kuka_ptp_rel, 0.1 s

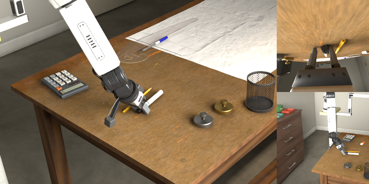R joints -24 72 82 65 36 -134, 536 298 16, -10 54 -84, -98 -18 0, 32. Camera 1405 -488 777, -64 57 -51, 70 71 -8

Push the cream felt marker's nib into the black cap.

PTP_REL {A1 0.12, A2 -1.21, A3 0.92, A4 -0.44, A5 0.19, A6 0.41}
GRIP(68.0)
